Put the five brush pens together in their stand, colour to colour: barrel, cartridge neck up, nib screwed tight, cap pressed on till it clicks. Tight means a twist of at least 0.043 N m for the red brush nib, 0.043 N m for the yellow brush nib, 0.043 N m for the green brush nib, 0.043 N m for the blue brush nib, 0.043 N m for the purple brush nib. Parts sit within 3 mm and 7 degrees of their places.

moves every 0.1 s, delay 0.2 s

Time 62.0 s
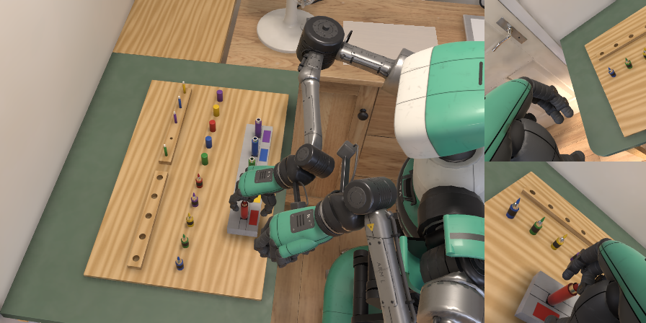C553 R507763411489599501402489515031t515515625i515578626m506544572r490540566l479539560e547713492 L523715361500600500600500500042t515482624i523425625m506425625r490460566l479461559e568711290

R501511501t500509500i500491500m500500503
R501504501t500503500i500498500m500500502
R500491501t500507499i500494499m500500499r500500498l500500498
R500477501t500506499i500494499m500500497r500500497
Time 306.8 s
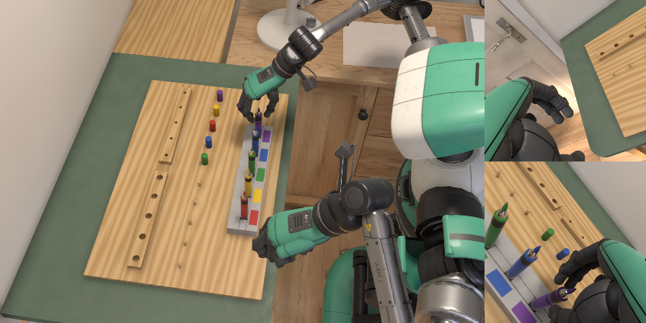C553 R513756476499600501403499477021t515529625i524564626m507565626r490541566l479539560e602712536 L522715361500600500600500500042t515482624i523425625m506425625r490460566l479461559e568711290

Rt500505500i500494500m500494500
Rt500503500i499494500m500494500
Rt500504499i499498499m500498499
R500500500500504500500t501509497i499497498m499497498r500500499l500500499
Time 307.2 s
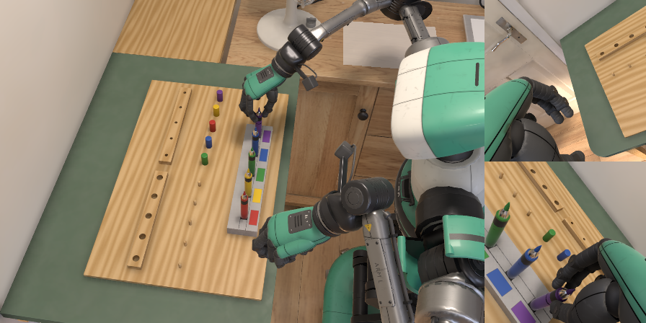C553 R513756476499600501403499475011t515532625i525558626m507558626r490541566l479539560e603713537 L522715361500600500600500500042t515482624i523425625m506425625r490460566l479461559e568711290

R500501500500521499500t501514496i499496498m499496497r500500497l501500497
R500500500500540499500t501514496i499494498m499495497
R500500499500552500500t501512496r500500497
R499500499500556500500m500494497r500500497l501500497
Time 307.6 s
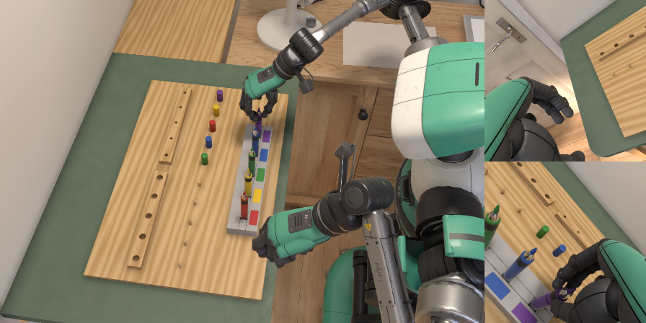C553 R513756476500600500400500493009t515534625i524558626m506558626r490541564l479539558e601712536 L522715361500600500600500500042t515482624i523425625m506425625r490460566l479461559e568711290

R499500499500558500500e453468472
R499499499501559500500e452465464
R500499500501559500500r500501497l500500498
R500499500501559499500e460479462
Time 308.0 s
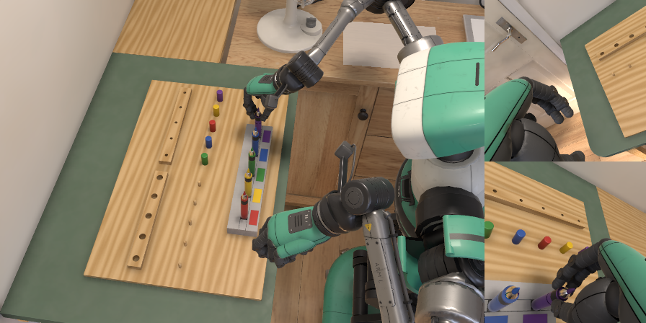C553 R513756476500600499425500566009t515534624i524558626m506558625r490540561l479539555e587702529 L522715361500600500600500500042t515482624i523425625m506425625r490460566l479461559e568711290

R500500499500559499500e467477459
R500499499500559499500m500495498r500501498l500501498e472481461
R501499500500558499500e478485465
R501499500500558500500e482493473
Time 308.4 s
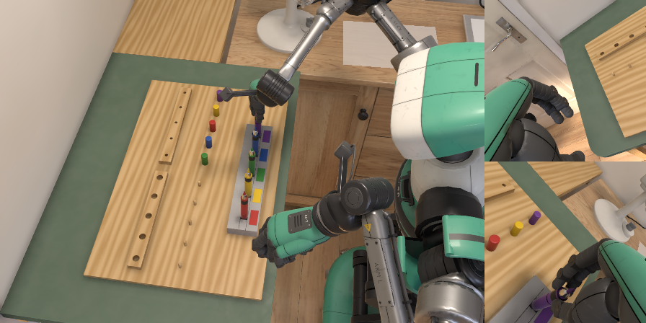C553 R513756476499600500498500600009t515534624i524558626m506558625r490541558l479539553e571691514 L522715361500600500600500500042t515482624i523425625m506425625r490460566l479461559e568711290

R500499500500558500500r499501499l500501499
R500499500500558500500
R500500501499558500500e492509498
R501500501499558500500
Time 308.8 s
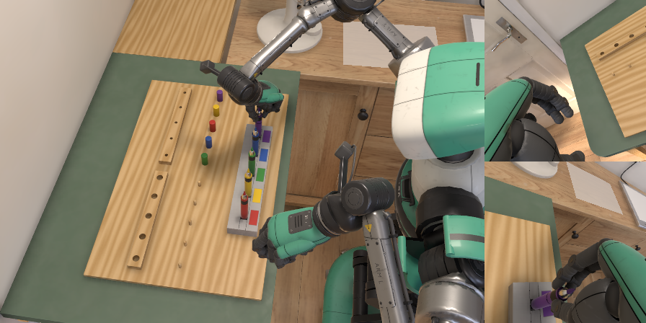C553 R513755476500600501572500570009t515534624i524558626m506558625r490542557l478541551e563689502 L522715361500600500600500500042t515482624i523425625m506425625r490460566l479461559e568711290

R501500500499558500500
R501500500499558500500
R501500501500558500500
R501500501500558500500e523513534
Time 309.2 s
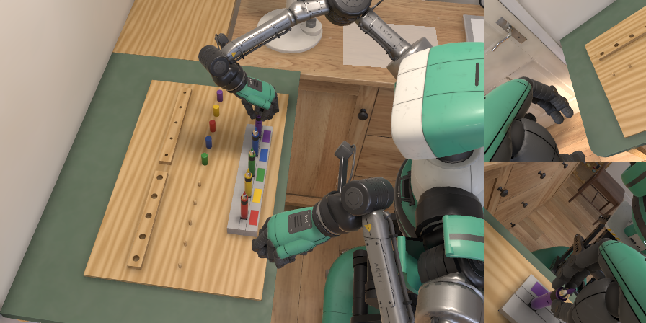C553 R513756476500600501600500495009t515534624i524558626m506558625r489543556l478541551e561692504 L522715361500600500600500500042t515482624i523425625m506425625r490460566l479461559e568711290

R501500500499558501500e530518540
R501500501499558501500e537519541
R501500501499558501500e542520539
R501499501499558501500
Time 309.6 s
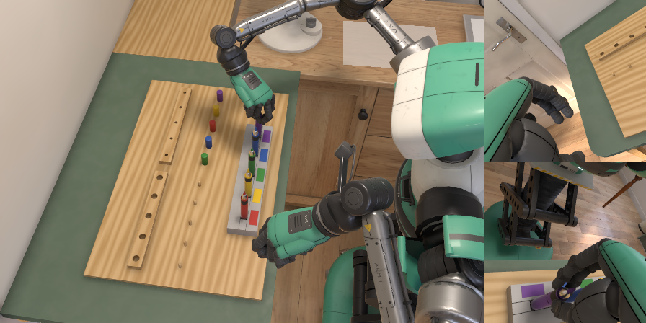C553 R513756476500600501564501423009t515534624i524558626m506558625r489543556l478541551e570697516 L522716361500600500600500500042t515482624i523425625m506425625r490460566l479461559e568711290

R501500500499558501500e548518530
R501500499500557501500e546520525
R501499499500540501500
R500498499499518502500t503511497i498493498l500501500
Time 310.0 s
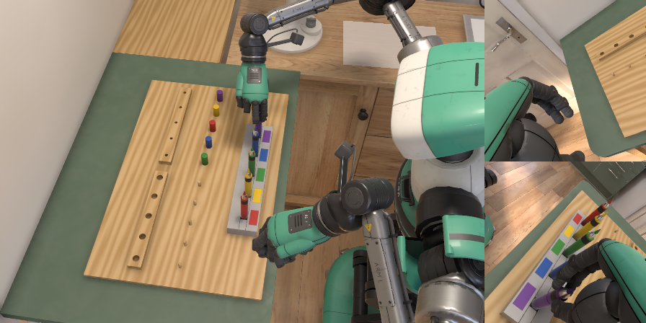C553 R513756476501600501488501401009t515534624i524558626m506558625r489543556l478541551e587704530 L522715361500600500600500500042t515482624i523425625m506425625r490460566l479461559e568711290

hold
hold
R501500500501501500500t502510497i499494498
R501500500501503500500t501504499i500498499m500498499
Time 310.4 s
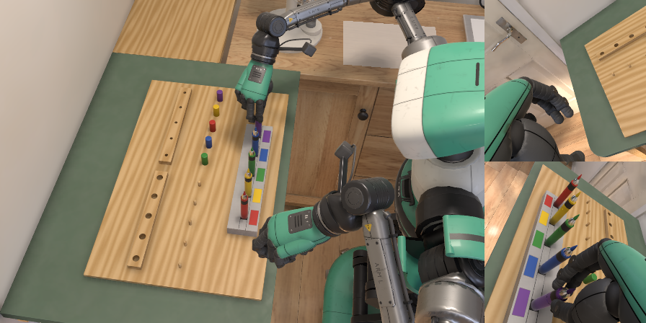C553 R513756476500600500463500407009t515534624i524558626m506558625r489543556l478542551e595708534 L522715361500600500600500500042t515482624i523425625m506425625r490460566l479461559e568711290

Rt500499500i500501500m500501500
R500500500500497500500
R500500501500478500500t500498500i500502500m500502500
R500500500501457500500t500498500i500503500m500502500
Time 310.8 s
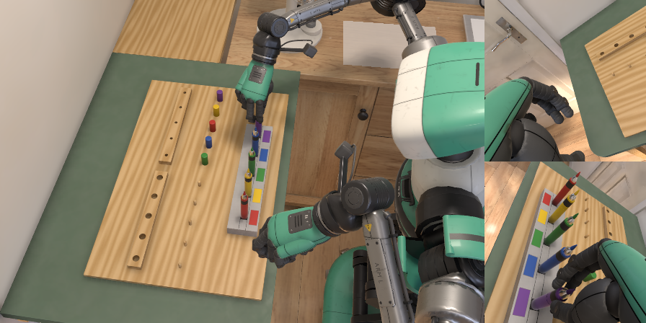C553 R514756476500600501460501408012t515532625i524559626m507559626r489543556l478542551e596708534 L522715361500600500600500500042t515482624i523425625m506425625r490460566l479461559e568711290

R500499499500445500500t500496500i500505500m500505500
R500499499500443500500t500495500i500507500m500507500r500498504l501498503
R500499499500443500500r500499503l501497505
R500499499501442500500t500498500m500503500r500498507l500499503e457496470
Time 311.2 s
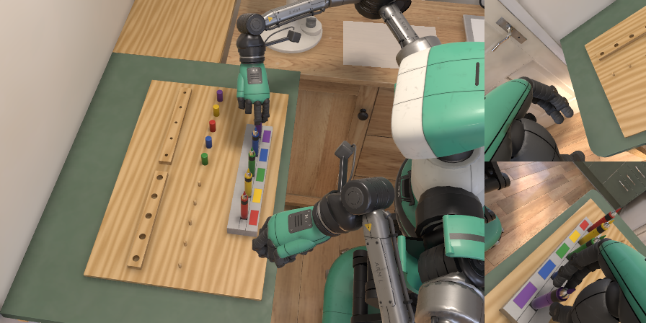C553 R514756476500600501518501402019t515529625i524563626m507563626r489543556l478542551e585706530 L522715361500600500600500500042t515482624i523425625m506425625r490460566l479461559e568711290

R500500499501442499500l501498503
R500500499501442499500r500499505l501499503e467495469
R500500500501443500500e474489470
R500499500501443500500r500500502e483478470
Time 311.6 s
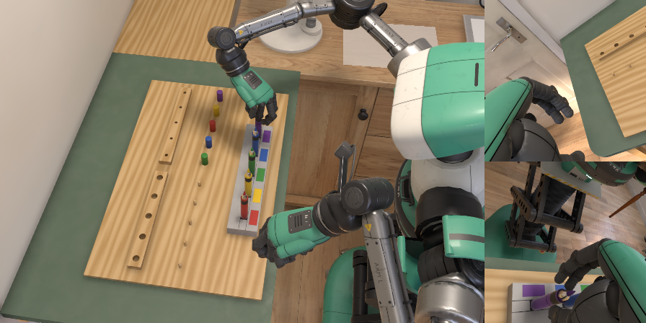C553 R513756476500600500584500446026t515526625i524567626m507567626r490540563l478539556e568706519 L522715361500600500600500500042t515482624i523425625m506425625r490460566l479461559e568711290

R500499500502442500500l500500501e490473472
R500499500502442501500l500500501e496474478
R500499500501442501500e503475485
R500499500501443500500l501501501e508476491
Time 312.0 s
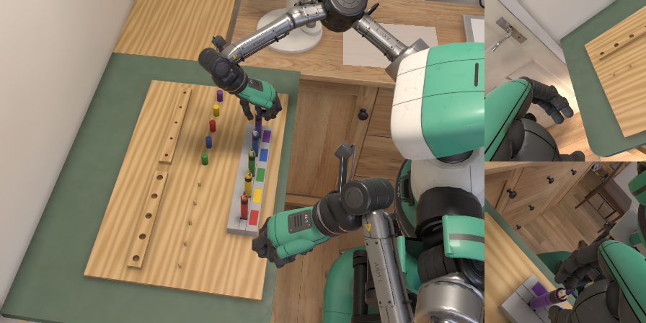C553 R513756476500600500597500523026t515526625i524567626m507567626r490540566l479538558e560699507 L522715361500600500600500500042t515482624i523425625m506425625r490460566l479461559e568711290

R500499501501443500500
R500500500501443500500e516487509
R500501500501443500500
R500500500501443500500
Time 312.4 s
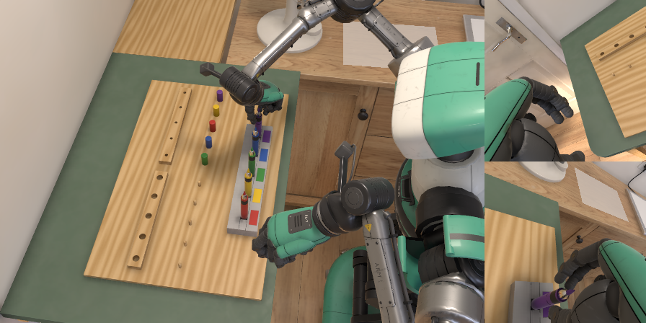C553 R513756476500600500550500586026t515526625i524567626m507567626r490540566l479539559e563690504 L522715361500600500600500500042t515482624i523425625m506425625r490460566l479461559e568711290

R501500500500443500500
R501500500500443500500
R501499501500443500500
R501500500500443500500e540530541
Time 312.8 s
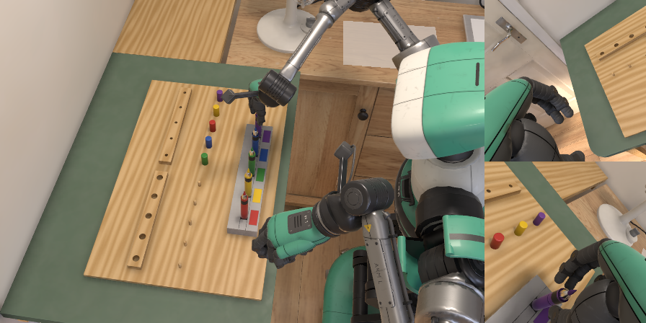C553 R513756476500600500472500596026t515526625i524567626m507567626r490540566l479539559e572689513 L522715361500600500600500500042t515482624i523425625m506425625r490460566l479461559e568711290

R501500501500443500500
R500501501500447501500
R500499501500465501500
R500499501500486501500
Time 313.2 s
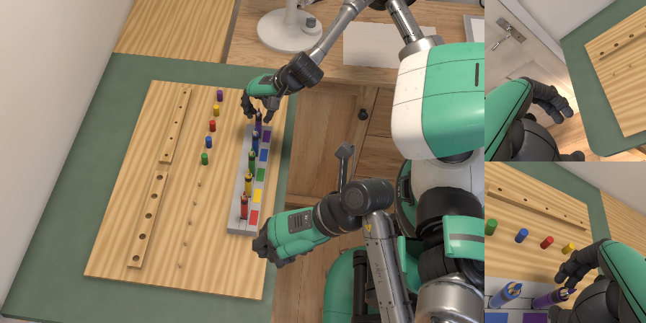C553 R513756476500600501411500546026t515526625i524567626m507567626r490540566l479539559e588699528 L522715361500600500600500500042t515482624i523425625m506425625r490460566l479461559e568711290

hold
hold
hold
hold
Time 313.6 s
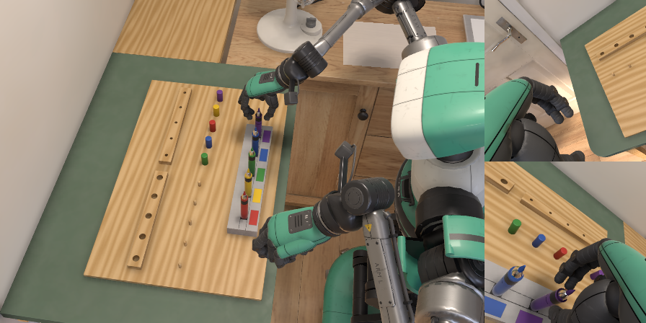C553 R513756476499600501404499526026t515526625i524567626m507567626r490540566l479539559e595705533 L522715361500600500600500500042t515482624i523425625m506425625r490460566l479461559e568711290

R501501500500498500500t500506500i499493500m500494500
R501501500500497500500
R501500500500497499500t500506500i500493500m500494500
Rt500506500i500493500m500494500
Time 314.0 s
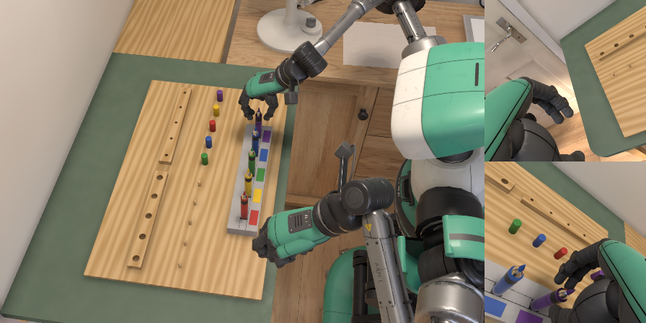C553 R513756476499600501403499525021t515529625i524564626m507564626r490540566l479539559e595705533 L522715361500600500600500500042t515482624i523425625m506425625r490460566l479461559e568711290

R500500500500500500500t500505500i500493500m500494500
R500500500t500501499i500498499m500494499
Rt501507498i499495498m500498498
R500500500500503500500t502515495i498493497m499496497r500500498l500500498
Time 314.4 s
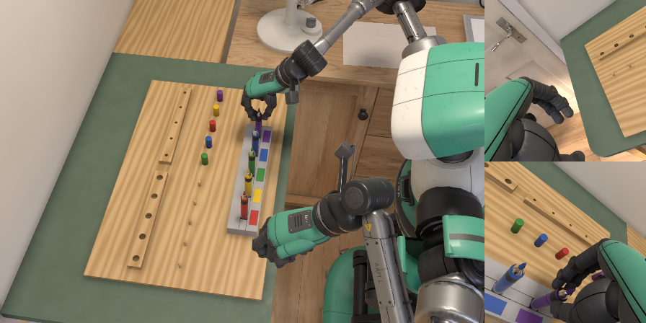C553 R513756476500600501403499523011t515532625i524558627m507558626r490540566l479539559e596706533 L522715361500600500600500500042t515482624i523425625m506425625r490460566l479461559e568711290

R500500500500520500500t502521493i498490497m499494497r500500497
R500500500500539500500t502517495i498491497m499494498l501500497e470476482
R500499499500549500500i498490496m500494497r500500497
R499499499500551500500t502517494i498489496m500493497r500500497l501501498
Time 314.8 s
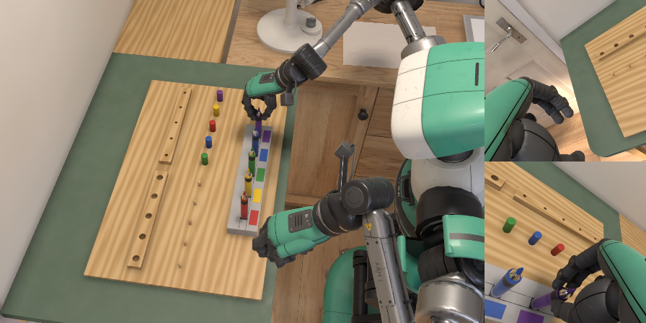C553 R513756476500600500408499540008t515535624i524558626m506558625r490540564l479539557e594704532 L522715361500600500600500500042t515482624i523425625m506425625r490460566l479461559e568711290

R499499499500552500500t503520493i498488496m500492496l500500498e460480467
R500499500500552500500t503521492r500500497l500500498
R501499500500552499500l500500498e469484465
R500499499500552499500m499492496r500501497l500501498e474485466
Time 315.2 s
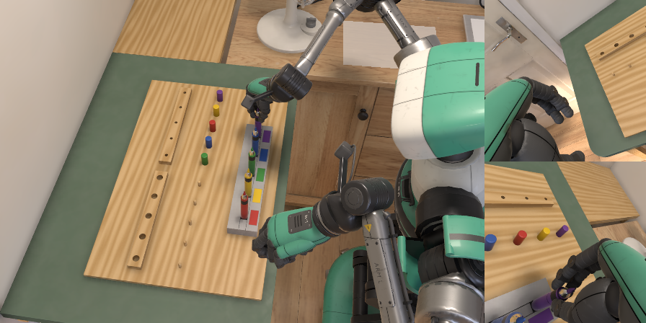C553 R513756476499600500457499591007t515535624i525557626m506557625r490540561l479540555e578695521 L522715361500600500600500500042t515482624i523425625m506425625r490460566l479461559e568711290

R500499499500551500500e479488470
R500499500500551500500e483492474
R500499501500551500500t502519493i496488495r500501498l500501498
R500499500500551500500e487504487
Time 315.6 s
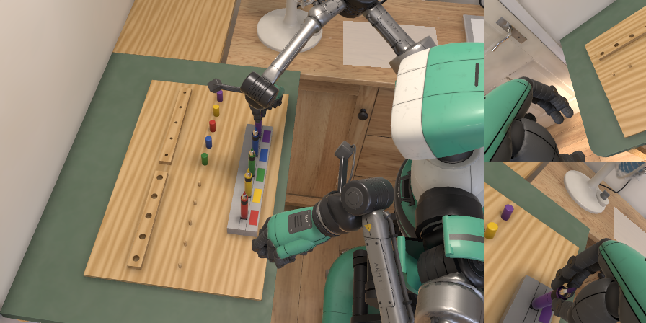C553 R513756476499600501528500596007t515536624i525557626m505557625r490541558l478540553e567689508 L522715361500600500600500500042t515482624i523425625m506425625r490460566l479461559e568711290

R501500500499551500500
R501500500499551500500r500502499
R501500501499551500500
R500500501500548500500
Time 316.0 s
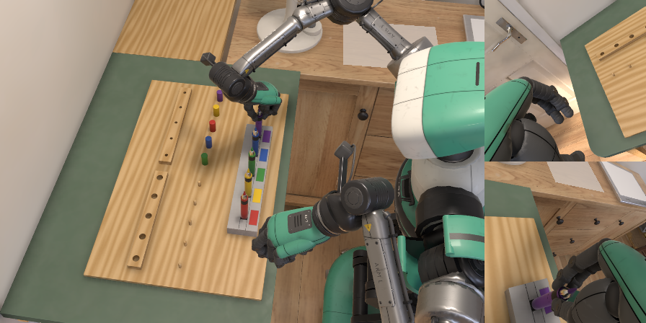C553 R513756476499600501585500553007t515536624i524557626m505557625r490541556l478541551e562690502 L522715361500600500600500500042t515482624i523425625m506425625r490460566l479461559e569711290

R500500501500531500500
hold
R501499499499502500500
hold
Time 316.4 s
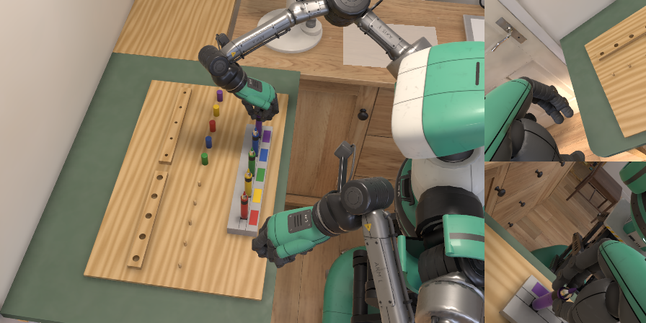C553 R513756476500600501600500501007t513536624i524557626m505558625r490543556l478541551e561693505 L522715361500600500600500500042t515482624i523425625m506425625r490460566l479461559e569711290

R500500500
R500500500500503501500
R500500501500522501500
R501500501500543500500
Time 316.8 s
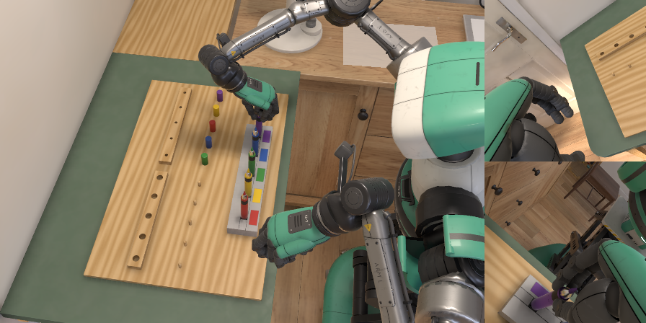C553 R513756476500600500600500500007t513536624i524557626m505558625r490543556l478541551e561694505 L522715361500600500600500500042t515482624i523425625m506425625r490460566l479461559e569711290

R501500501500555500500
R501500501499557500500t506519493m500490496e527512534
R501500501499557500500e534518539
R501500501499553500500t509519493i498490496m500488495e537521538
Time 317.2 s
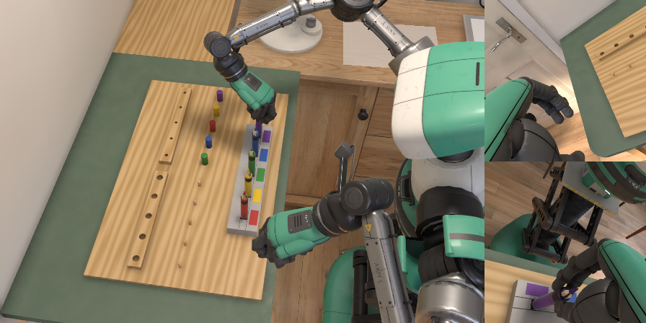C553 R514756476500600501583501445007t511536624i524556625m505559625r490543556l478541551e566695511 L522715361500600500600500500042t515482624i523425625m506425625r490460566l479461559e569711290

R501499500499535500500
Rt513519493i498494497m500487494
hold
Rt515519493i498495498
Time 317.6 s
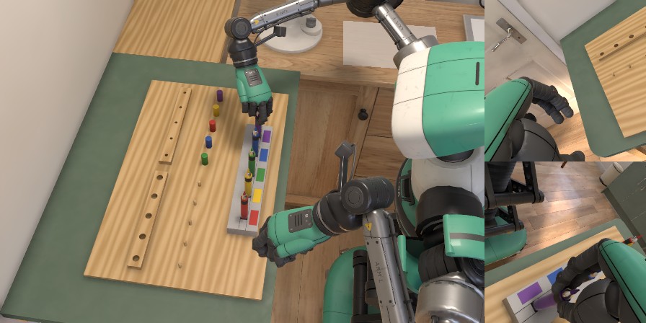C553 R514757476500600500537500407004t508537623i524552624m506560626r490543556l478541551e578701525 L522715361500600500600500500042t515482624i523425625m506425625r490460566l479461559e568711290

R500499500t512514496i499496499m500490496
R500499500500499501500t504505499i500498500m500496499
R500499500501497500500t500499500i500500499m499500500
Rt500499500i500501500m499501500
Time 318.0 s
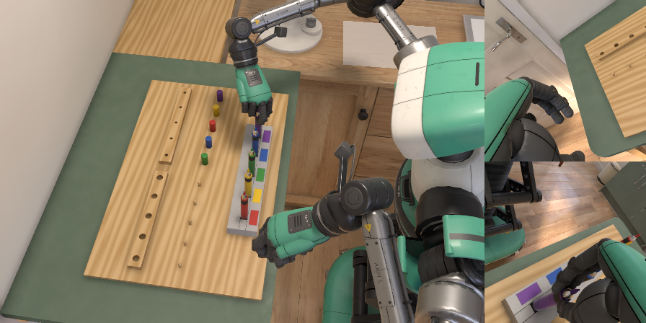C553 R514757476500600500537500407005t508537623i523553625m507560626r490543556l478541551e579702525 L522715361500600500600500500042t515482624i523425625m506425625r490460566l479461559e568711290

R500500500500499500500t501498500i500503500m500502500
Rt501498500i500503500m500502499
R501499500t502495500i500508500m500505499r500499501l500499501
R501493500t505489501i501516501m500510499r500499502l501498503
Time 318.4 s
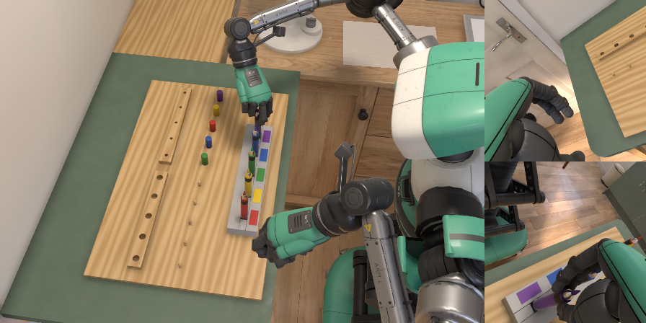C553 R514756476500600500540501408010t507534623i524554624m506562627r490543556l478541551e578701524 L522715361500600500600500500042t515482624i523425625m506425625r490460566l479461559e568711290

R500487500500498500500t506486501i500519501m500513500r500498506l500499504
R500480500500486500500m500509500r500499504l500499503
R500476500501472500500t503494500m500504500r500499507l501499506
R500478499501458500500
